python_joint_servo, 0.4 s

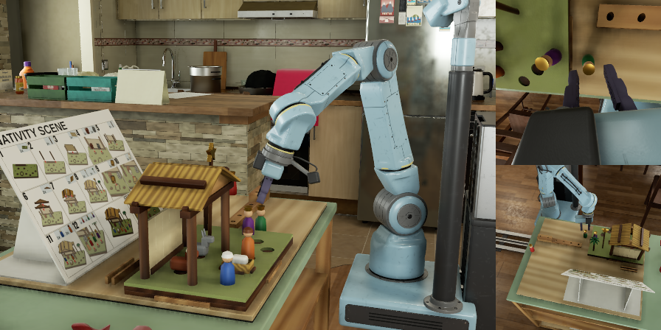R joints -27 10 35 108 -42 61 43, 342 359 103, 32 9 -94, 25 -97 0, 35. Torso joints 387. Base. Camera -1 1565 446, 29 -93 -21, -95 -30 0
arm.servo_j([-0.467, 0.180, 0.614, 1.879, -0.730, 1.070, 0.755])
arm.gripper.move(0.035)
torso.move(0.387)
base.move(0.000, 0.000, 0.000)

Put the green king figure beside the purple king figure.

arm.servo_j([-0.469, 0.183, 0.612, 1.888, -0.734, 1.058, 0.765])
